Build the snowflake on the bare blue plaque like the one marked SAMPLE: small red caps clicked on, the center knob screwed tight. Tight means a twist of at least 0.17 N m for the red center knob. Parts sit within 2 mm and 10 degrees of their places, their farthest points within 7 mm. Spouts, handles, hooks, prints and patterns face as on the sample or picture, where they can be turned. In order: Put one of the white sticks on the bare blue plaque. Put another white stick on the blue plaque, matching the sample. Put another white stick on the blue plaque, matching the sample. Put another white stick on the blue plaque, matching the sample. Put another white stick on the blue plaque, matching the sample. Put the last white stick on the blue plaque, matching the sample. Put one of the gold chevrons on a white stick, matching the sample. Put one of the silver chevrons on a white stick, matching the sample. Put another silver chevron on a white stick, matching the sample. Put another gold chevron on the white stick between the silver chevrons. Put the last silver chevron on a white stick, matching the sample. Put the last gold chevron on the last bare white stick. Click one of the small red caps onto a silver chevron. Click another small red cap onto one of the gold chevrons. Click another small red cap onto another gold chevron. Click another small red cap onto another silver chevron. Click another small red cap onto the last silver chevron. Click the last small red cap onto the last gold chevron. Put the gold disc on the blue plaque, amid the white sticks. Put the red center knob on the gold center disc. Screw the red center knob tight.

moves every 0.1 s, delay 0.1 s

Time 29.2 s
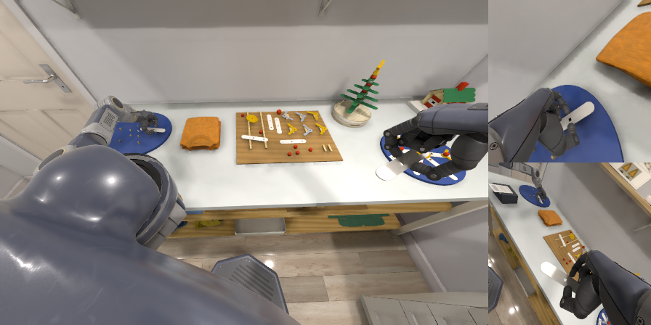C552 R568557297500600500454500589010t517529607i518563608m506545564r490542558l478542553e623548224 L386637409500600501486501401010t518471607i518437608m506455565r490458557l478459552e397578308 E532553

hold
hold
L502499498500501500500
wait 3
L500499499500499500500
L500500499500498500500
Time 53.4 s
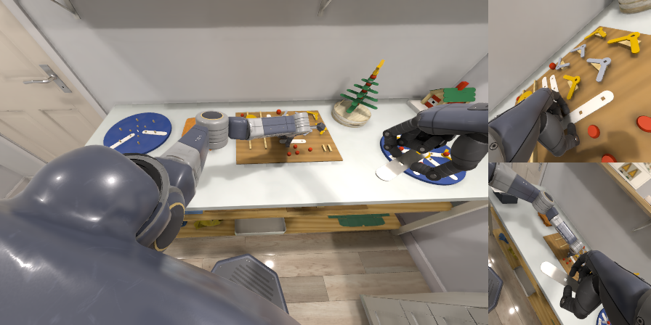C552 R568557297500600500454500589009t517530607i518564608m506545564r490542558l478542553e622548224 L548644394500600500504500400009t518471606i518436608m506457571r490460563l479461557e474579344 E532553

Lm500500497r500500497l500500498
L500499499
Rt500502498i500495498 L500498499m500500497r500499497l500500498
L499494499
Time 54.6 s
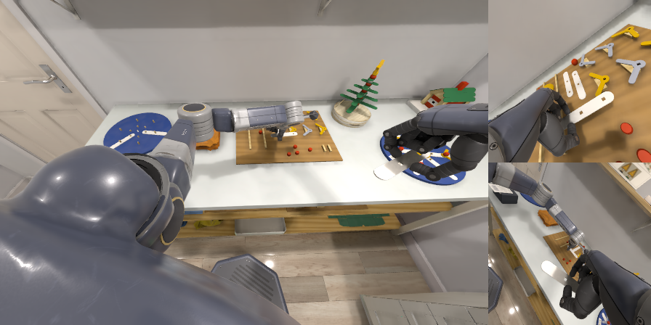C552 R568557297499600500454500589009t518529606i518564608m506545564r490542558l478542553e622548224 L530630392500600500523500403009t518470607i518436608m506456564r490459558l478459553e459574346 E532553

L447489496499483500500e466496499
L446493496499483501500e466500496
L445496496500483501500e467502494
L446499496500483500500e467503492
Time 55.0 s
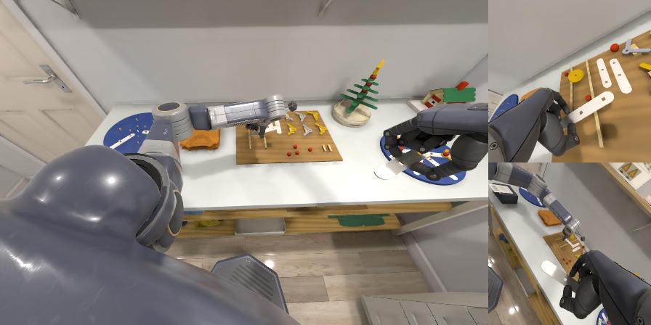C552 R568557297499600500454500589009t518529606i518564608m506545564r490542558l478542553e622548224 L507627391500600500547500412009t518470607i518436608m506456564r490459558l478459553e444573345 E532553

L446500496500483500500e468504490
L446500496499483500500e468504488
L446499496499483501500e470504487
L446499495500483501500e471502486
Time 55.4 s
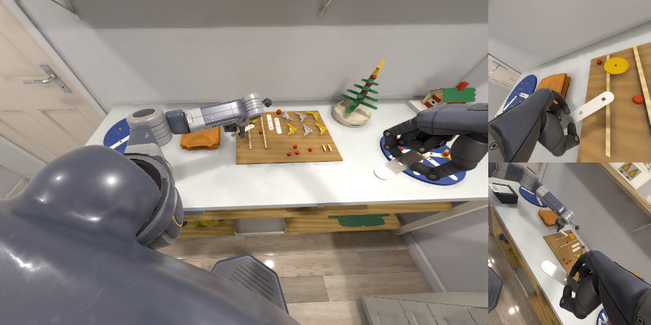C552 R568557297500600500454500589009t518529606i518564608m506545564r490542558l478542553e622548224 L484627390500600500568500426009t518470607i518436608m506456564r490458558l478459553e429575340 E532553

L446500495500483500500e471502484
L446500496500483500500e473503483
L446499496500483501500e475502483
L447499496500484501500e477500483
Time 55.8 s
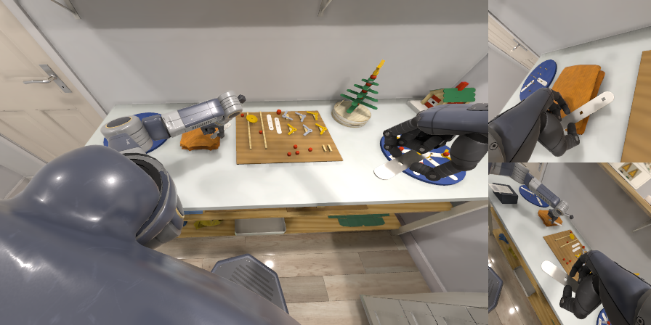C552 R568557297500600500454500589009t518529606i518564608m506545564r490542558l478542553e622548224 L460627389500600500584500446009t518470607i518436608m506456564r490458558l478459553e417576332 E532553

L447499496500483500500e478500482
L446499496500483500500e480500482
L446499496500483500500e482501482
L446499496500483500500e484500483
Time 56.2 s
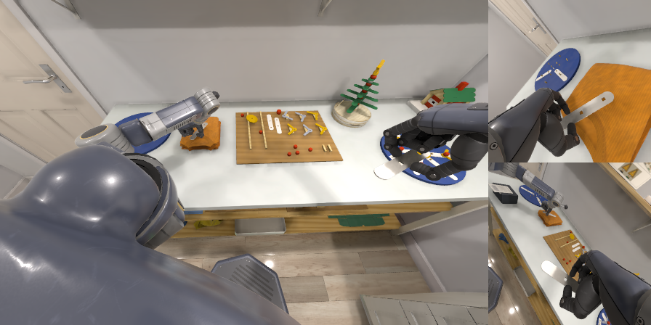C552 R568557297500600500454500589009t518529606i518564608m506545564r490542558l478542553e622548224 L437627387501600500595500469009t518470607i518436608m506456564r490458558l478459553e407576323 E532553

L447499495500483501500e486498485
L447499495500484501500e487498485
L447500496500484500500e489498487
L447502496500483500500e492498490
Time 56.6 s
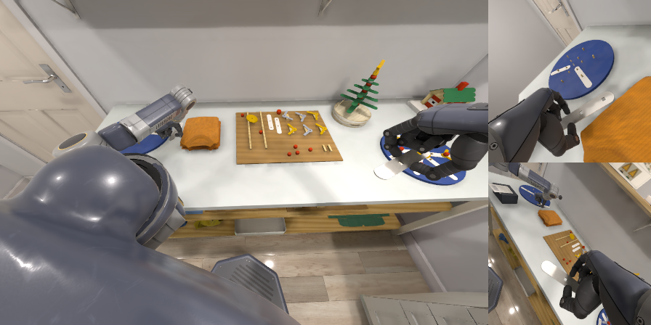C552 R568557297500600500454500589009t518529606i518564608m506545564r490542558l478542553e623548224 L413627386500600500600500494009t518470607i518436608m506456564r490458558l478459553e401575316 E532553

L447504495500483500500e494499492
L448508495500483501500i501505497r500499499e497501495
L449514496500484501500e499503496
L452516496500485501500e502504501
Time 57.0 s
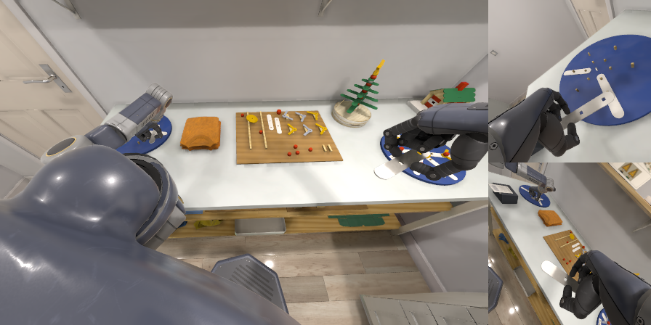C552 R568557297500600500454500589009t518529606i518564608m506545564r490542558l478542553e623548224 L390631385500600499598500519009t518471607i518436608m506456564r490458557l478459553e399576314 E532553

L457515496501487500500e503504504
L467512497501490500500e504503505
L478507497500493501500e504501505
L489503497500496501500
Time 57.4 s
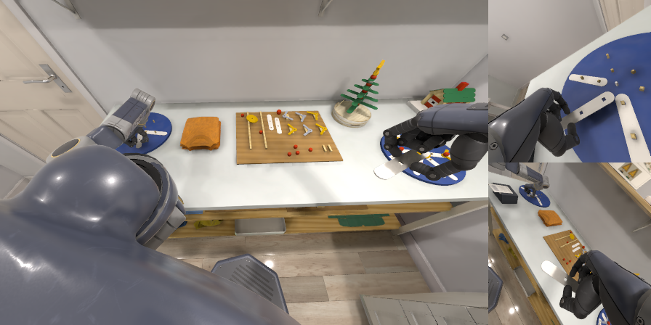C552 R568557297500600500454500589009t518529606i518564608m506545564r490542558l478542553e623548224 L375637384501600499594500535009t518471607i518436608m506456564r490458557l478459553e401577315 E532553

hold
L500499499
hold
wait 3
L502499499
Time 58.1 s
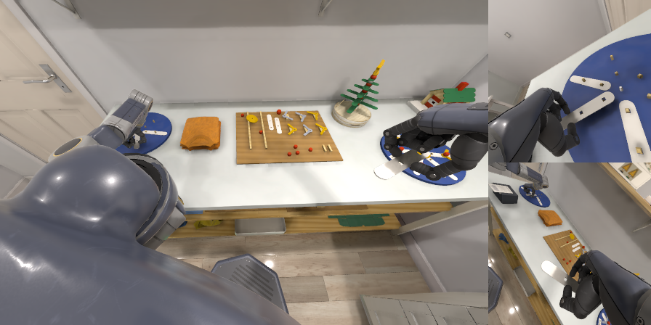C552 R568557297500600500454500589009t518529606i518564608m506545564r490542558l478542553e623548224 L374637384500600500593500536009t518471607i518436608m506456564r490458557l478459553e401577315 E532553

hold
hold
hold
L500499499501499500500
L501500498501497501500
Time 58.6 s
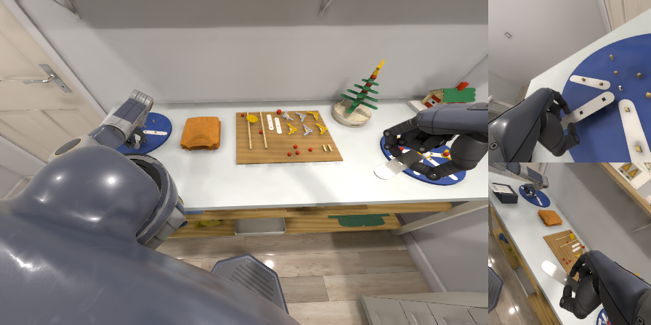C552 R568557297500600500454500589009t518529606i518564608m506545564r490542558l478542553e623548224 L375637384500600500593500536009t518471607i518436608m506456564r490458557l478459553e401577315 E532553

L501501497501496501500
L502503498501496501500
L501505498
L501506498500499500500
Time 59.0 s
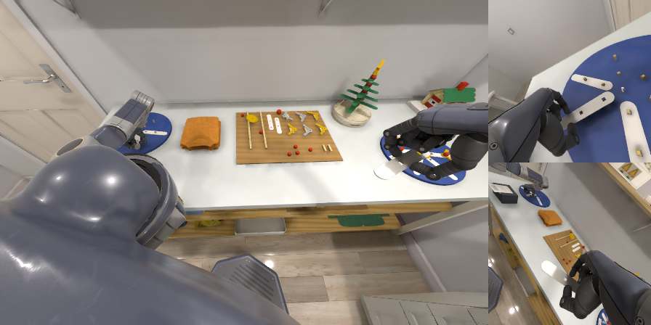C552 R568557297500600500454500589009t518529606i518564608m506545564r490542558l478542553e623548224 L375639383499600501591501541009t518471607i518436608m506456564r490458557l478459553e402578316 E532553

L500506498
L500506499
Rt499502499i501494497 L500505499
hold
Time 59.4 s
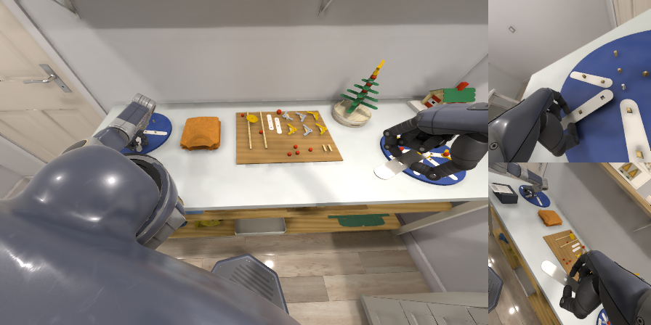C552 R568557297500600500454500589009t518529607i518564608m506545564r490542558l478542553e623548224 L375642383499600501591501541009t518471607i518436608m506456564r490458557l478459553e402580316 E532553

L501500499
hold
hold
hold
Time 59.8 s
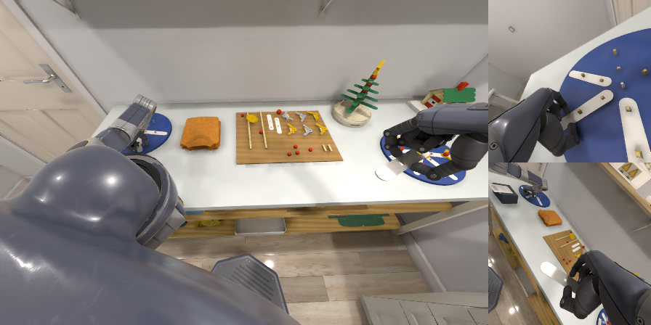C552 R568557297500600500454500589010t517529607i518563608m506545564r490542558l478542553e623548224 L375642383499600501591501541009t518471607i518436608m506456564r490458557l478459553e402580316 E532553

Lt500499500i500503499
Lt501500500i500501500
Lt500502500i500498500
L500498498t500503501i500497500
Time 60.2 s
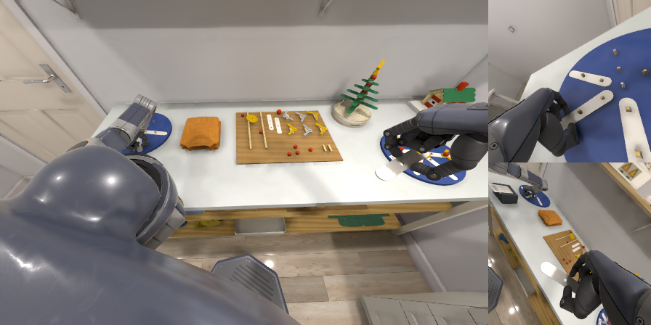C552 R568557297500600500454500589010t517529607i518563608m506545564r490542558l478542553e623548224 L375642383499600501591501541010t518471607i518436608m506456564r490458557l478459553e402580316 E532553

L500497499t499505500i499494500m500500501r500500501l500500501
L500495499t498509501i498490500m500501505r500501504
L501492499m500501507l500500502
L501490498t499504499m500501507l501502503
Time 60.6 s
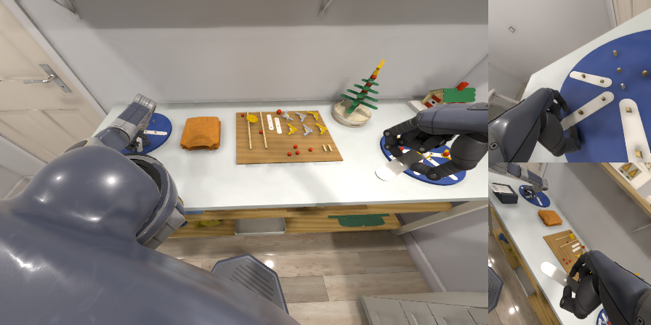C552 R568557297500600500454500589010t517529607i518563608m506545564r490542558l478542553e623548224 L375641383499600501591501541023t517480608i517426608m506457569r490459560l478459554e402579316 E532553

L500487499m500500505r500500502l501502503
L502484500500499500500r500500502l501501504
L509480502500496500500r500500502
L517478504500494500500m500500501r500500502e505488512
